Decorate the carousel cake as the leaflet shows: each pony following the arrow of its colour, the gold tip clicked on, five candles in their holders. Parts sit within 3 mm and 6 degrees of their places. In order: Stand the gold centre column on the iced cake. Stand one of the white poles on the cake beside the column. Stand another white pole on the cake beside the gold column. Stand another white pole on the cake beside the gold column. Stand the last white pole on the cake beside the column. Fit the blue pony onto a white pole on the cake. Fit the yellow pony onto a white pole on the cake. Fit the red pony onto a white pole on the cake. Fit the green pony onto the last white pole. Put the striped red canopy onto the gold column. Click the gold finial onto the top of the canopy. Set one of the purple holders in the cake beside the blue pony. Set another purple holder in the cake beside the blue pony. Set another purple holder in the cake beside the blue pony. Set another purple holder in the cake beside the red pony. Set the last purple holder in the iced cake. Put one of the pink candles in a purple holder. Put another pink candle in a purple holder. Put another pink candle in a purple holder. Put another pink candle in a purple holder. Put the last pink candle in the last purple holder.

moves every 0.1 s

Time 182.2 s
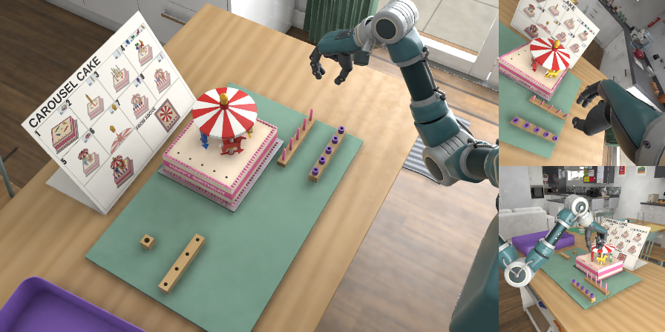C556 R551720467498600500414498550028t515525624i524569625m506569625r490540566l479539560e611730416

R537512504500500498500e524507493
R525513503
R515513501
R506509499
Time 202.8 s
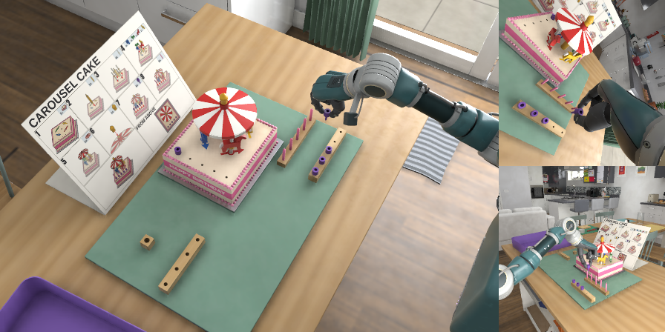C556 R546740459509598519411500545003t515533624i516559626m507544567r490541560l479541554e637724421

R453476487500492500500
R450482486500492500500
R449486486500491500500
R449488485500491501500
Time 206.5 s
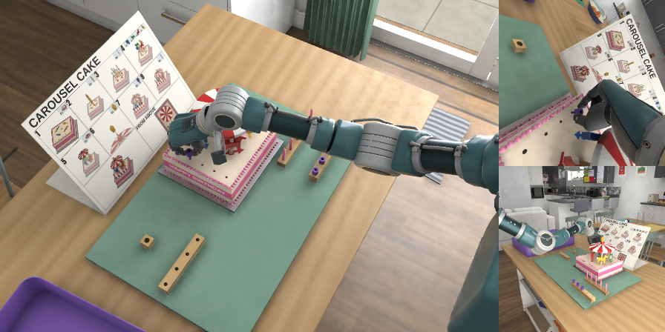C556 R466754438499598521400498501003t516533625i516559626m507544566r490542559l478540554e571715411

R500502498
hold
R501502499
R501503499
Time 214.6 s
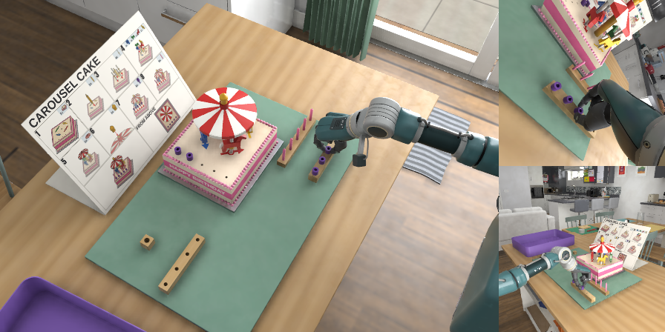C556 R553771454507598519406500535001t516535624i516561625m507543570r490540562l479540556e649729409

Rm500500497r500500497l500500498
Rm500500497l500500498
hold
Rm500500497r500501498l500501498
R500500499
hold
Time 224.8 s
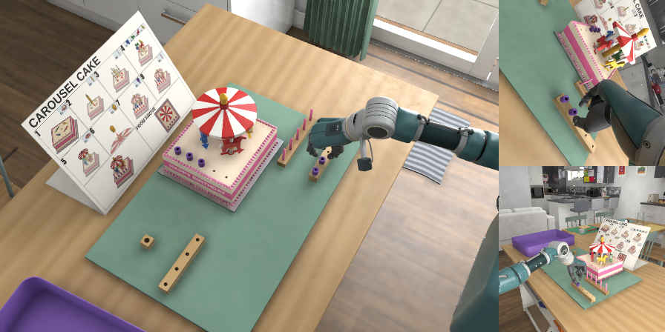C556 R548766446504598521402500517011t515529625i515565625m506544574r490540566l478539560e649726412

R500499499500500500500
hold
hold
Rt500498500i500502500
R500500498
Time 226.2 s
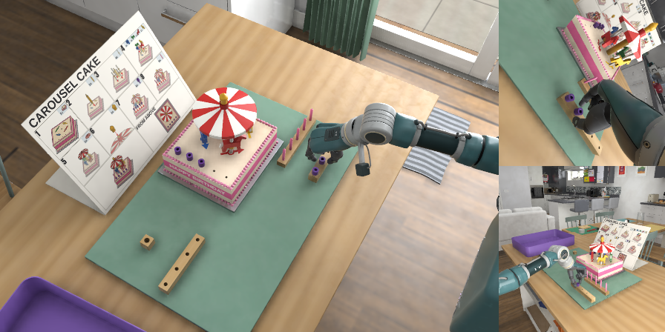C556 R548771446504598520402500518014t515527625i515567625m506544574r490540566l478539560e649727410

hold
Rt500505500i500497500
Rt500507500i500495500
Ri500495500
Rt500506500i500495500
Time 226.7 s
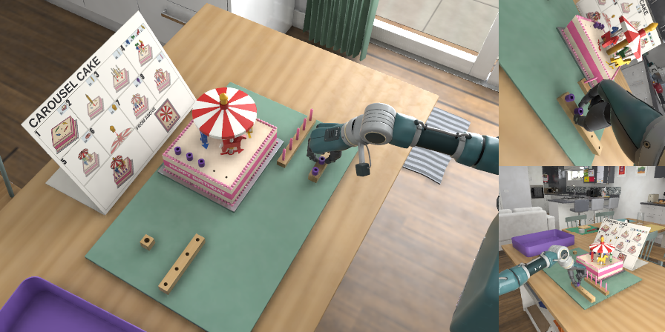C556 R548771446504598520402500518005t515533625i515563626m506544574r490540566l478539560e649727410

Rt500506500i500495500
Rt500501500i501495500
Rt500504499i500497499
Rt501508497i501493498m500500499r500500499l500500499
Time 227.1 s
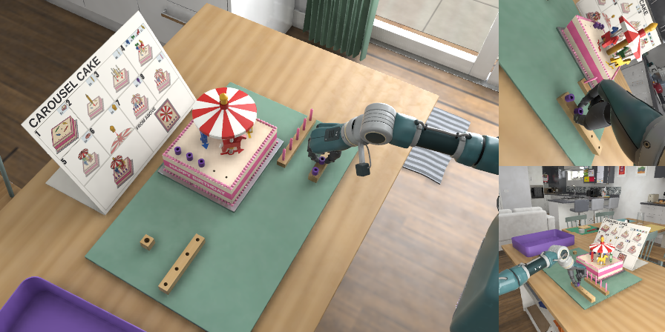C556 R548771446504598520402500518003t515534625i515560626m506544574r490540566l478539559e649727410

Rt502514495i502490496m500500497r500500497l501500497
Ri502489496
Rt501513496i502488496m500500497r500500497
R500499499m500500497r500500497l501500498
Rm500500497l500500498
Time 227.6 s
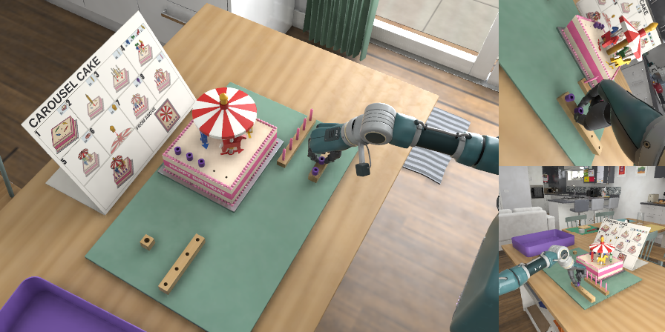C556 R548771446504598520402500518002t515535624i516560625m506544570r490540562l479539556e649727410

Rm500500497r500500497l500500498
Rm500500497r500500497l500500498
R500496499
R500485499m500500497r500501498l500501498
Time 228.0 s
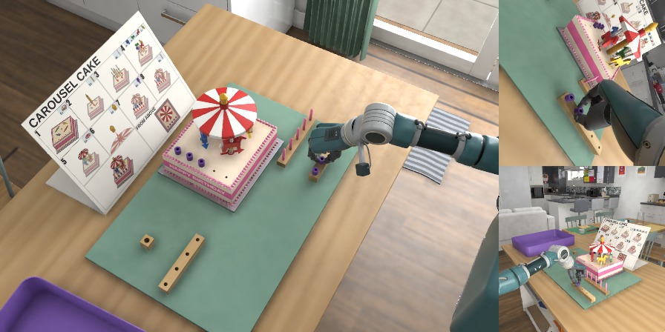C556 R548771446504598520402500518002t515535624i516560625m506544567r491540559l479539554e649727411

R498473499
R492466497500498500500
R483466495500495500500m500501498r499501499l500501499
R469469492500491500500
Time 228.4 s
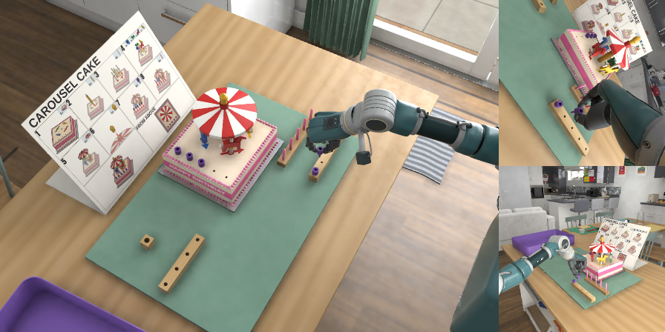C556 R544758445503598521401500514002t515535624i516560626m506545564r490541557l479541552e646725416

R457474489500487500500
R451480488500485500500r500501499l500501499
R449484487500484500500
R448487486500484500500
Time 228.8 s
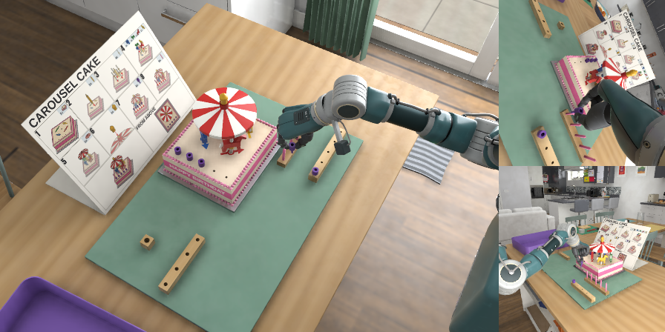C556 R525750441499598521400501494002t515536624i516560626m506545563r490542556l478542551e628724422

R448488486500484500500
R448489486500484500500
R448490487500484501500
R448492486500484501500
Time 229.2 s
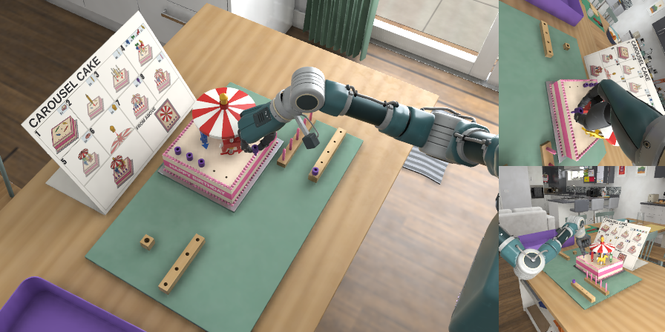C556 R503745435495598520404501471002t515536624i516560626m506545563r490542556l478542551e605722424

R449496487500484501500
R455503488500486501500
R465510490501489501500
R479515494501493500500
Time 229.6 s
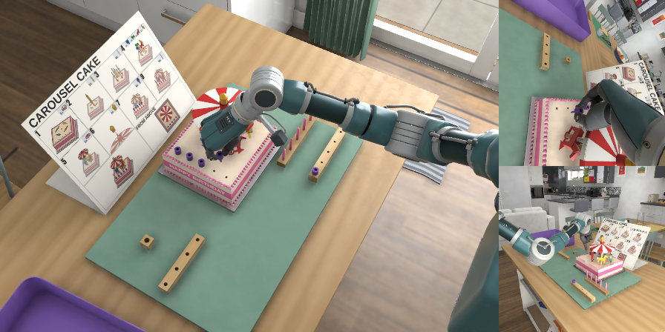C556 R484746431491598519412501453002t515536624i516560626m506545563r490542556l478542551e587717421

R490515496
R498510498500499501500
hold
R501500499
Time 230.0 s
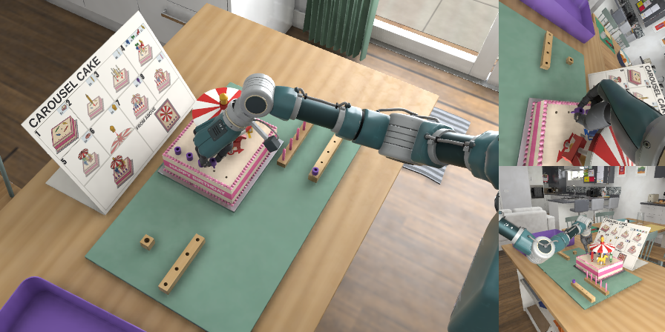C556 R481750430490598519413501450002t515536624i516560626m506545563r490542556l478542551e585718419

hold
hold
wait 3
R501500499
R502500499499500501500t503512496r500501500
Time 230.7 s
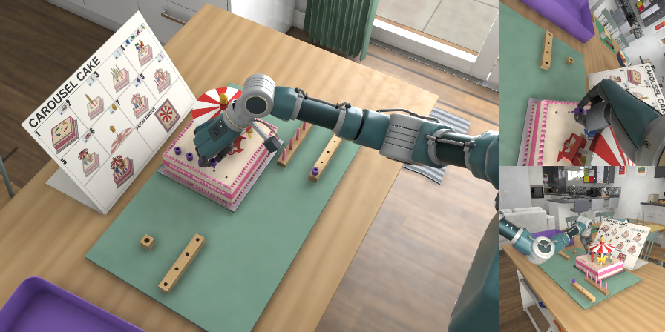C556 R481751430489598519413500450002t515536624i516560626m506545563r490542556l478542551e585718419

R502501499498500503500
R501501499498500504500
R501501499498500503500
R500502498499500502500
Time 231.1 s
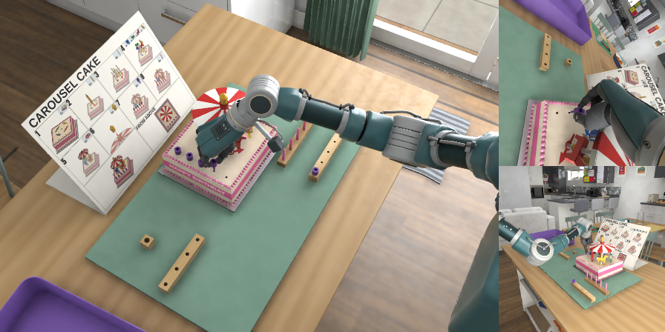C556 R482751430485598516414495450002t517536624i516560626m506545563r490543556l478542551e587719419

R500505498t500512496
R500505498
R501503499
R501501499
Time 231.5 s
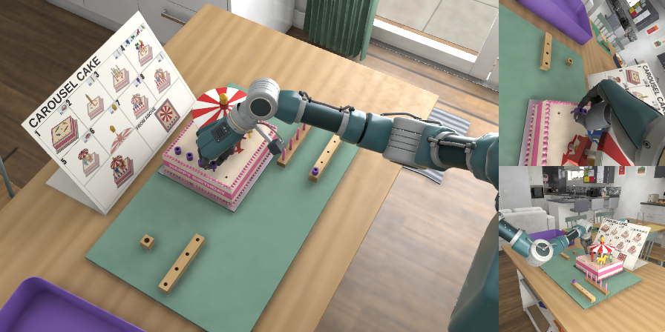C556 R481753430485598516414495450002t516536624i516560626m506545563r490543556l478542551e587720418

R501501499
R500501498
R500501498
R500501498
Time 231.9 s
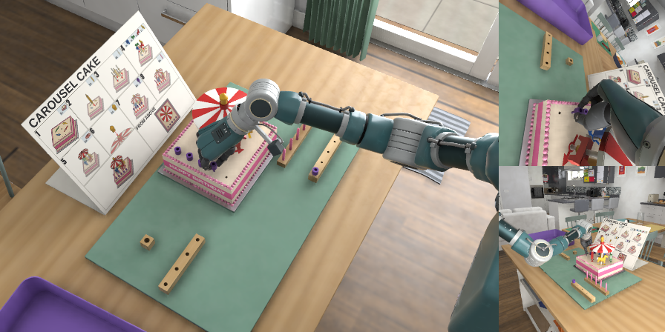C556 R481754430485598516414495450002t516536624i516560626m506545563r490543556l478542551e587720418

R501502499
R501502499
R500502499
R500503499
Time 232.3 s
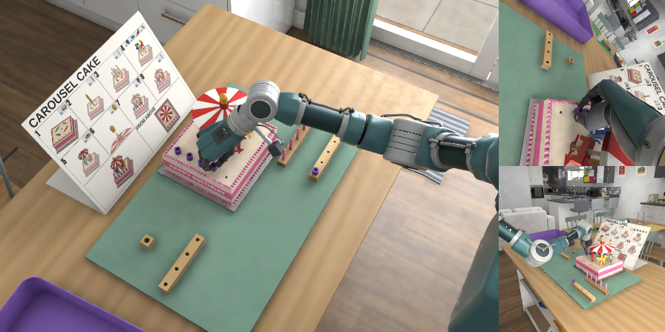C556 R481755430485598516413495450002t516536624i516560626m506545563r490543556l478542551e587720418

R500504498
R501505498
R501505498
R501504499
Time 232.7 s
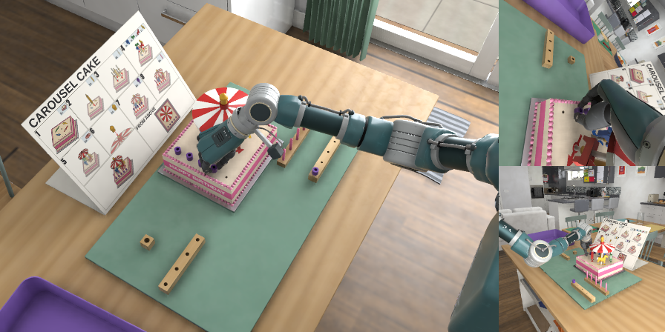C556 R481757430485598516414495450002t516536624i516560626m506545563r490543556l478542551e587721418

R501503499
R501503499
R500502498
R500499499
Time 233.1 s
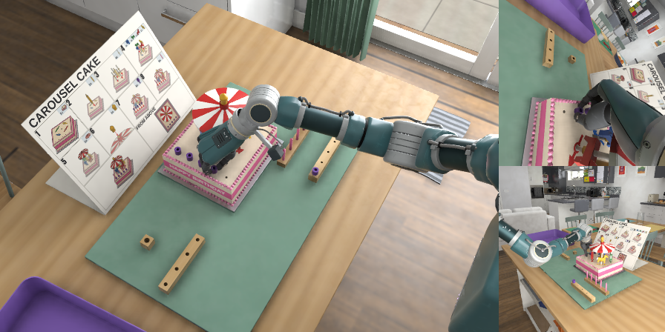C556 R481758430485598516414495450002t515536624i516560626m506545563r490543556l478542551e587721417

hold
hold
R501499498
hold
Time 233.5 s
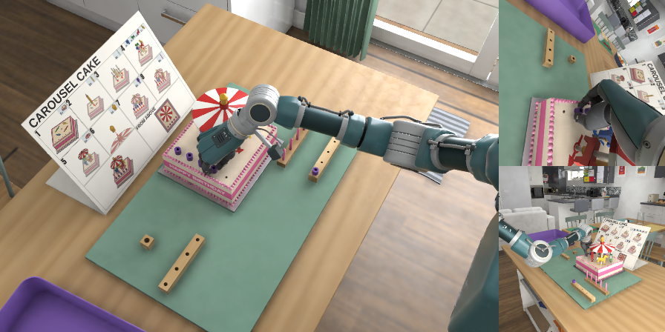C556 R481758430485598516414495450002t515536624i516560626m506545563r490543556l478542551e587721417

hold
hold
Rt501511497
Rt501505499i501494499
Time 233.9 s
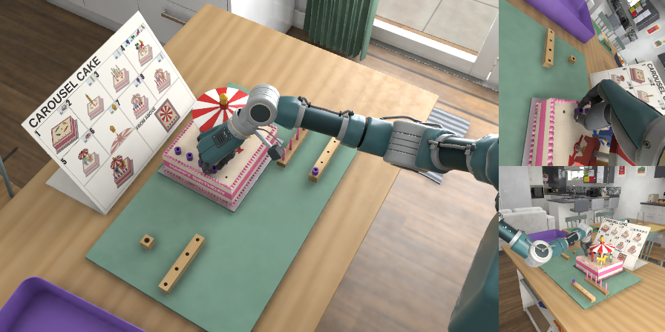C556 R481758430485598516414495450002t515535624i516560626m506545563r490543556l478542551e588721417

Rt500499500i500501500
hold
Rt500498500i500501500
Rt500498500i500502500
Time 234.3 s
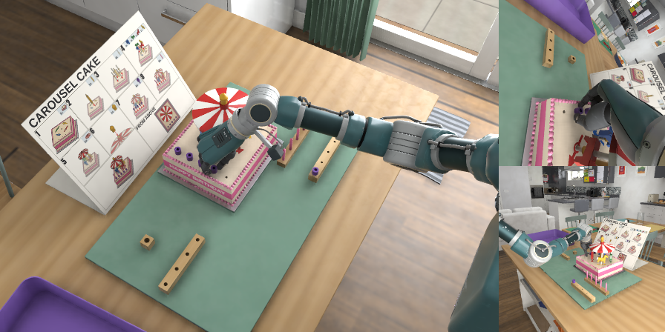C556 R481758430485598516414495450005t515534625i516562626m506545563r490543556l478542551e587721417

Rt500497500i499503500
Rt500492500i499506500m500500503r500499504l500500502
Rt500491500i499504500m500498507l501498505
Rt500492500m500497506r500497504l501497505
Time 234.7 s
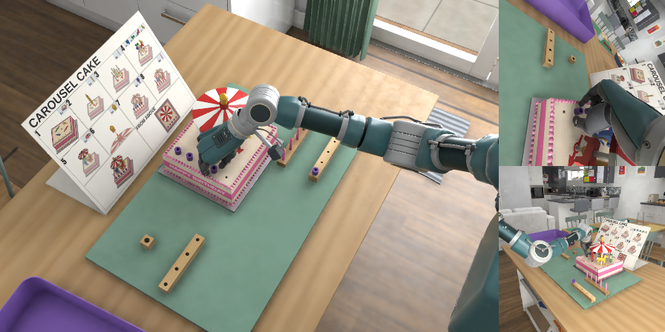C556 R481758430485598516414495450014t515526624i515568626m507544568r490542560l478541554e587721417

Rm500499506r500499505l501498505
Rm500501504r500499505l500500503
Rt500499500m500501504l500500502
R501491499t500501500l500500502
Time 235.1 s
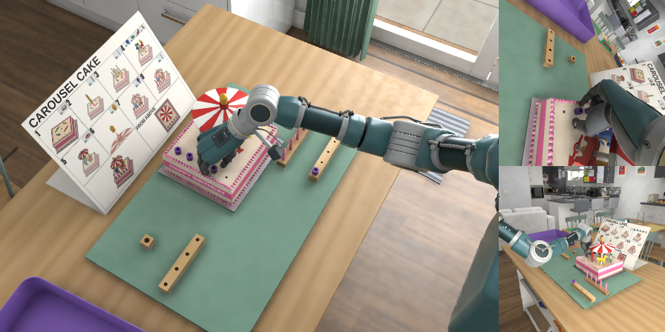C556 R482758430485598516414495450017t515524624i515568626m507544573r490540565l479540558e587721417

R503478499500501500500r500500501
R510469500500504500500t500502500r500500501
R519468500500507500500
R533477501500510499500
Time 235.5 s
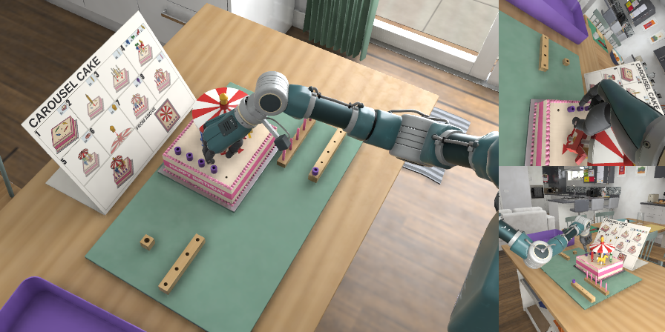C556 R487746430486598517410494456015t515526624i515568626m507544574r490540566l479539559e591720420

R545489503501514499500t500501500
R552502504501517498500
R554511505500518498500
R554516505500518498500
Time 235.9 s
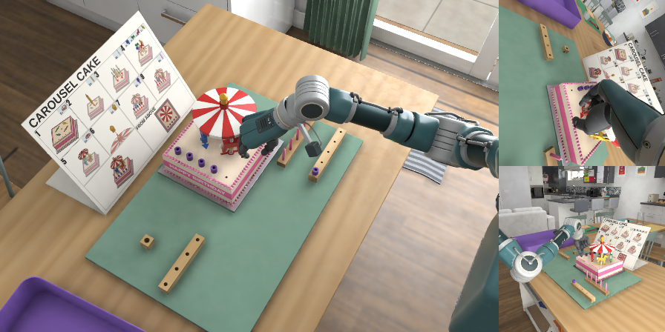C556 R509748433492598520402497479014t515526624i515568626m507544574r490540566l479539559e611724422

R554518505500518498500
R554518504500517498500e552506489
R553520504500517498500
R549521504500516498500
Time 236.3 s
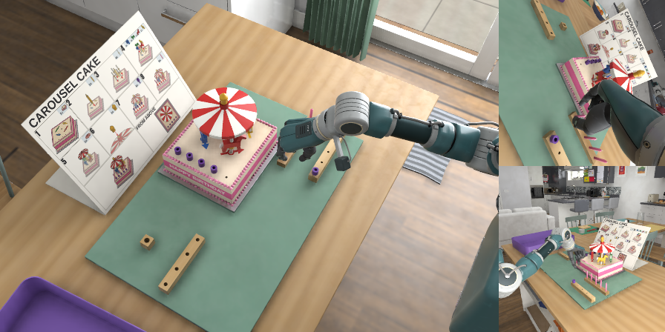C556 R531756436499598521400499504014t515526624i515568626m507544574r490540566l479539559e633727418

R543523504500514498500
R532522503501510499500
R519520501501506499500
R509513500500503499500
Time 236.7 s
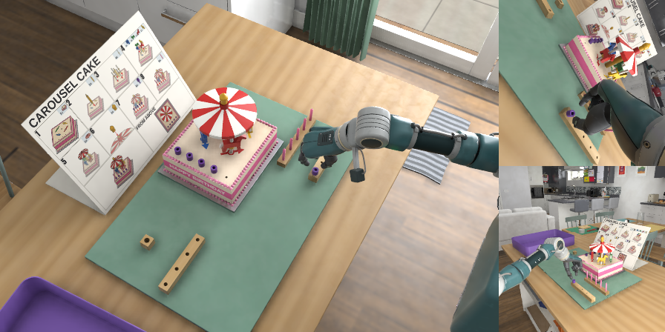C556 R543765437503598521401500517014t515526624i515568626m507544574r490540566l479539559e646727413

R503507499
hold
hold
hold
R500505498
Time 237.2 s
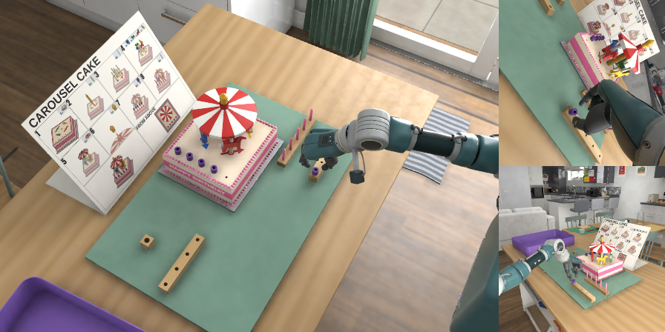C556 R543766438504598520402501517014t515526624i515568626m507544574r490540566l479539559e646727412

R500510498
R500512498
R501509499
R501505499
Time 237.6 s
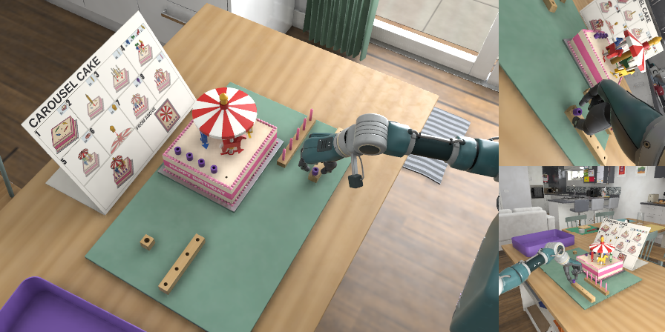C556 R543770437504598520401501517014t515526624i515568626m507544574r490540566l479539559e646728411

hold
hold
Rt500503500i500495499
Rt500505500i501492499
hold
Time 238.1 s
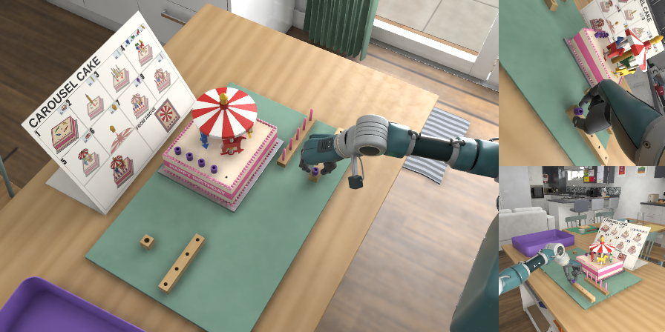C556 R543771437504598520401501517010t515529624i515564625m507544574r490540566l479539559e646728411

Rt500504500i501495500
Rt500504500i500496500
Rt500504500i500496500
Rt500501500i500499500
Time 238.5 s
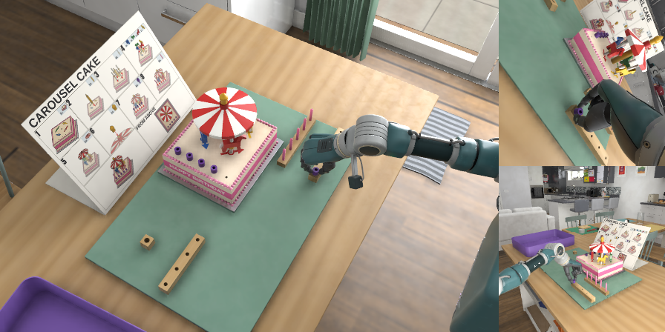C556 R543771437504598520401501517004t515532625i516560626m507544574r490540566l479539559e646728411

Rt500504498i501495498
Rt501508497i502491497m500500497r500500497l500500498
Rt501511496i502488496l501500497
Rm500500497r500500497
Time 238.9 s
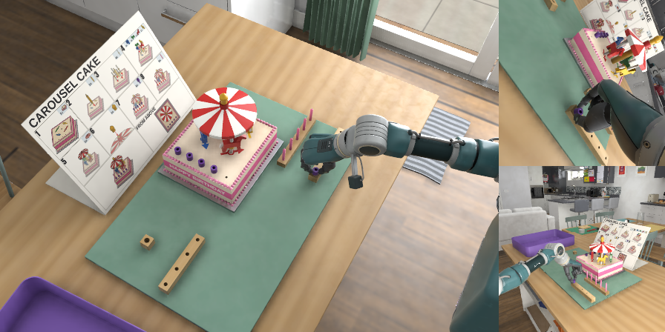C556 R543771438504598520401501517003t515533624i516559625m507544571r490540564l479539558e646728411

Rm500500497r500500497l501501498
Rm500500497r500500497l500500498
Rm500500497l500500498
Rm500500497r500500497l500500498
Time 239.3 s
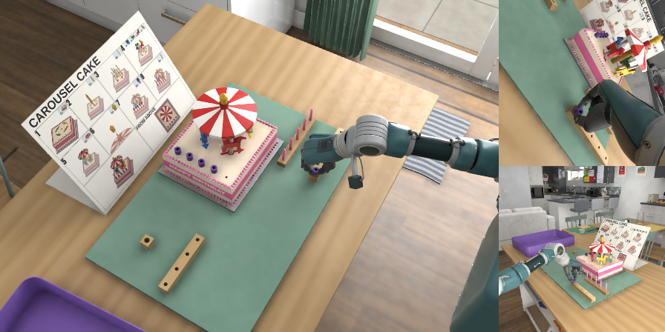C556 R543771437504598520401500517002t515534624i516559625m507544568r490540560l479540555e646728411

R500497499
R500487499m500500497r500501497l500501498
R499475499
R494468498500499500500m500500497l500501498
